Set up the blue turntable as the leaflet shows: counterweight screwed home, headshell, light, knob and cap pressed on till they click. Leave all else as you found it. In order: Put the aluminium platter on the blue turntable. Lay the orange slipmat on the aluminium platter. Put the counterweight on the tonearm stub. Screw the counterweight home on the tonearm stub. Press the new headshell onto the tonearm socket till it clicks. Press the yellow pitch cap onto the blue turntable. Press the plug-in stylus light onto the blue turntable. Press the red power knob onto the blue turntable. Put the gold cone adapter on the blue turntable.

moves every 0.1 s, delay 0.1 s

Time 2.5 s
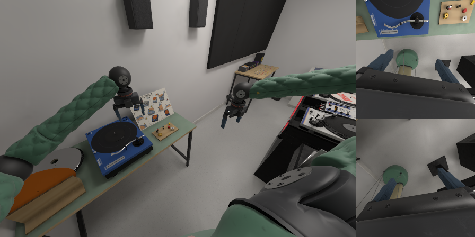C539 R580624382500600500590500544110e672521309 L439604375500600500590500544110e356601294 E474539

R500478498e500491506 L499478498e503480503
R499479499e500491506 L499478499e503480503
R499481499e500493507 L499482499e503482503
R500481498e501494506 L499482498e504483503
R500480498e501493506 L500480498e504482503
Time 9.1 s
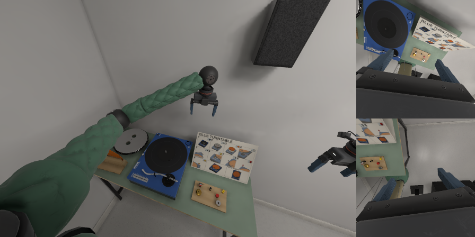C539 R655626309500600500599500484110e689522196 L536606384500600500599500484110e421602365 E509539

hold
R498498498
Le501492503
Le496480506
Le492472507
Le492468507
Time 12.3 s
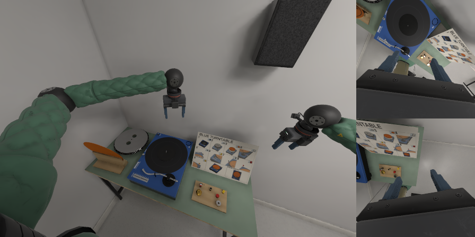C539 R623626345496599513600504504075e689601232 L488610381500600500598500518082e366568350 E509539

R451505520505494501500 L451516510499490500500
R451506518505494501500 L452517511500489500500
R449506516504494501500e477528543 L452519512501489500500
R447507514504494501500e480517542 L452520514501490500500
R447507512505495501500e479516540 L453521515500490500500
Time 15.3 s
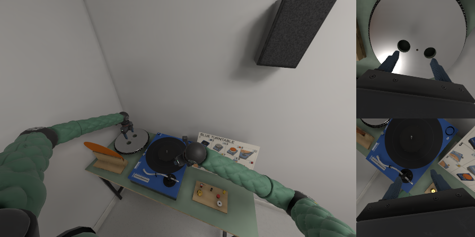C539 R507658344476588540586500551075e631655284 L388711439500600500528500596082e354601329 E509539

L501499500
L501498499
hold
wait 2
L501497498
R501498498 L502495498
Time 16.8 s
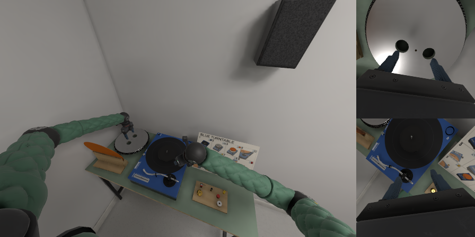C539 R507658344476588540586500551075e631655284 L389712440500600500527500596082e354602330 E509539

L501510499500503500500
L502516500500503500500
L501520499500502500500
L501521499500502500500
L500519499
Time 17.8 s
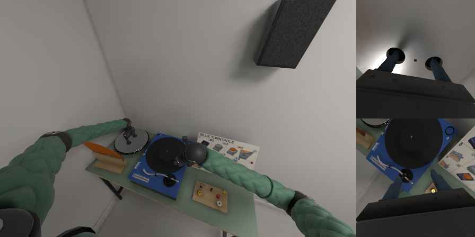C539 R507658344476588540586500551075e631655284 L389728440500600500532500595082e362611332 E509539

hold
L501498499500501501460
L501498499500501500460
L501497499500500500460
L500497498501499500460
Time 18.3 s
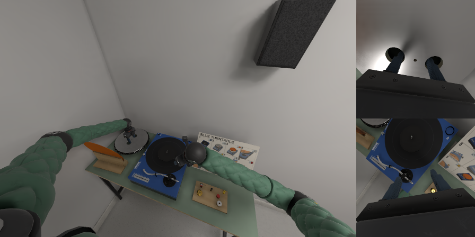C539 R507658344476588540586500551075e631655284 L389728440500600500533500595050e362611332 E509539

L500497499501500500490
L500497499500500500490e511502509
L501497499500500500490
hold
hold
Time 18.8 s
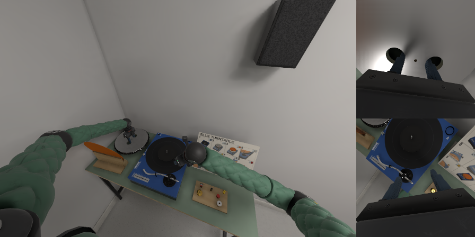C539 R507658344476588540586500551075e631655285 L389728440500600500532500595050e362610332 E509539

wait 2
L500493499
L500489499
L501482499
R502498497501500500500 L502476499
L501474497
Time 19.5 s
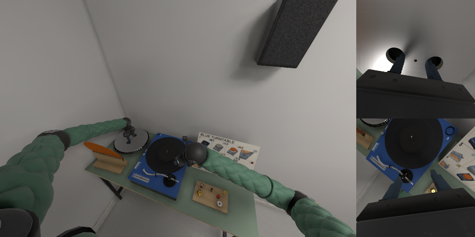C540 R507658343476588540586500551075e632654283 L389724439500600499533500595050e360607330 E509539

L501469495
L503467493
L504466490501501500500
L506464486500504500500
L508456483500506500500e487482496
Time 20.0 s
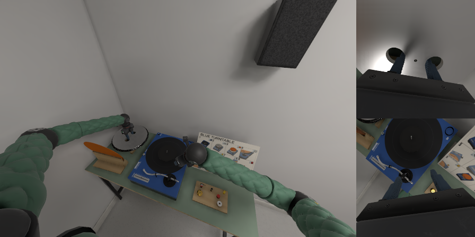C539 R507658343476588541586500551075e632654284 L391710435500600500535500594050e351600326 E509539

L513451480500508500500e486480494
L516447477500510500500e486482493
L520448475500512499500e488483494
L522451475500513499500e490485494
L526455474500514500500e493487496
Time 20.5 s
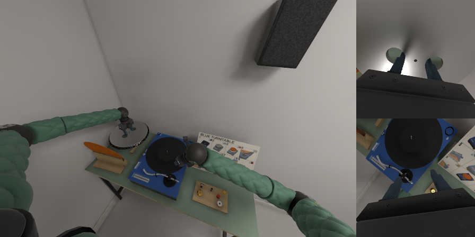C539 R507658343476588541586500551075e632654284 L399686423500600500554500584050e340588319 E509539

L529457473500514500500e495488498
L534461472500514500500e497491499
L536464472500514499500e500493502
L539469472500514499500e503494506
L542473472500515500500e506498509
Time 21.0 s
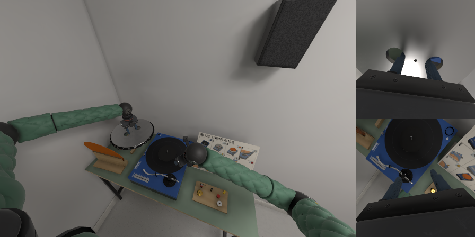C539 R507658343476588541586500551075e632654284 L417668408500600500575500566050e336581316 E509539

L545478472500515500500e510503512
L548483473500515499500e513505515
L550490474500515499500e518507520
L549496476500514500500e520508522
L549501478500514500500e525511525
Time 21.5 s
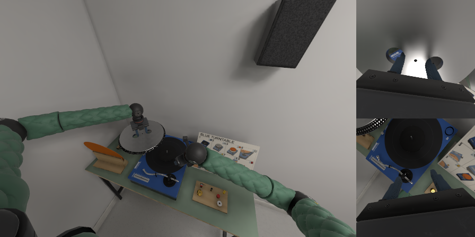C539 R507658343476588541586500551075e632654284 L442664395500600500591500541050e341583323 E509539

L548508481500513500500e526513525
L547515483500512499500e529517525
L544521487500510500500e532520525
L539527491500507500500e533522523
L535530496500504500500e532523520
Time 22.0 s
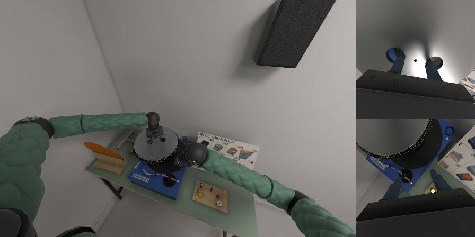C539 R507658343476588541586500551075e631655284 L466677388500600500598500521050e355592334 E509539

L530532498500502499500e531523517
L524531500500501500500e528521514
L517525502e524518511
L513519502e521515509
L508511502e515510506
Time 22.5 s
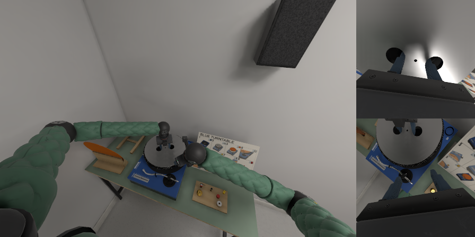C539 R506658343476588541586500551075e631655284 L478695388500600500598500519050e367603340 E509539

L504504501e511506505
L502498499e507503504
L501495499e505502503
Le505501503
hold
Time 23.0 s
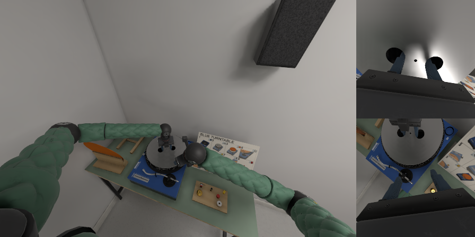C539 R506658343476588541586500551075e631655284 L479698389500600500598500519050e369604340 E509539

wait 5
L500495499
L499497499
L499499500499500500500
L500499500
L501499499
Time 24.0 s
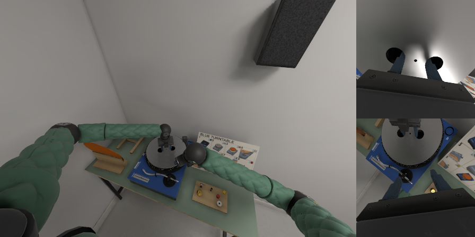C539 R506658343476588541586500551075e631655284 L479699389500600499598500519050e369605340 E509539

L501499498501500500500
L501499498
L500500499
L500501499e506502503
L499500500e506502503
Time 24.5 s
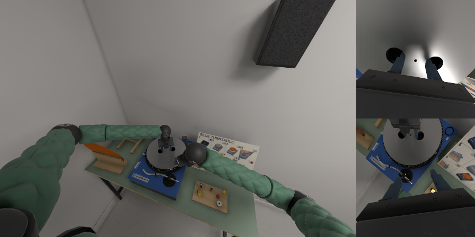C539 R506658343476588541586500551075e631655285 L479702389500600500598500519050e369607340 E509539

L499500500e506502503
L499500500e506503503
L499499500e506503503
L499499500e506503503
L499500500e506503502
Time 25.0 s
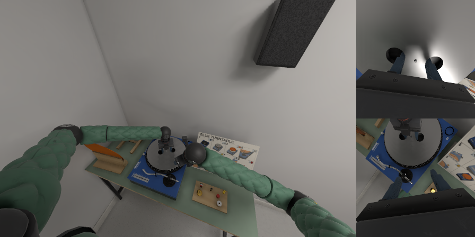C539 R506658343476588541586500551075e630655285 L479705389500600499598500519050e370608340 E509539

Le505502502
hold
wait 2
L501494499
hold
hold
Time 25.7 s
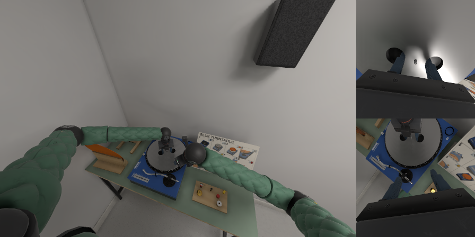C539 R506658343476588541586500551075e631655284 L479707389500600500598500519050e371608340 E509539

hold
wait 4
L501498498500500500525
hold
hold
hold
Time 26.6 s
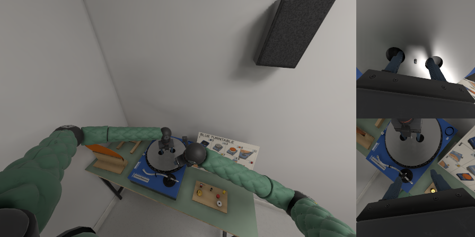C539 R506658344476588541586500551075e631655285 L479706390500600500598500519075e371609341 E509539

L500500499
hold
hold
L500495499
L499491499
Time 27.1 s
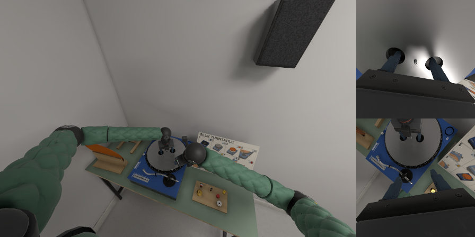C539 R506658344476588541586500551075e631655285 L479706390500600500598500519075e370608340 E509539

L500487499
L500485499
L499484499500499500500
L497483499501498500475
L494479498501496500500
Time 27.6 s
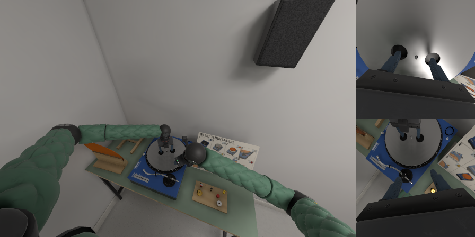C539 R506658344476588541586500551075e631655285 L478699390500600500598500520075e368605340 E509539

L490476497502494500500
L483471496503492500500e484485494
L478467495503490500500
L471463494503488501500
L467464493504487501500
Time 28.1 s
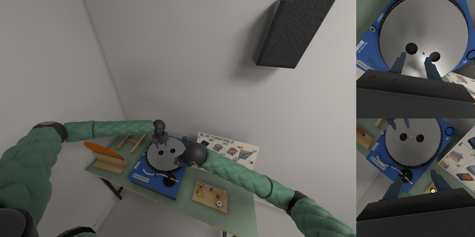C539 R506658344476588541586500551075e631655285 L467683388499600505593499537050e356597334 E509539

L463464493504486501500
L461467492504486501500e471480478
L457469492504486501500e469479474
L457472491504487500500e470481471
L457474491504487500500e472482470
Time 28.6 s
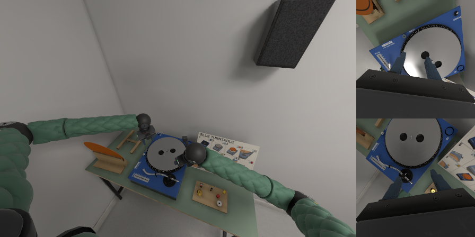C539 R507658344476588541586500551075e631655285 L444666384496599513580495560050e338585318 E509539

L455476491504487501500
L452477490504486501500
L453479490504486501500
L452481490504487501500
L452483490504487501500
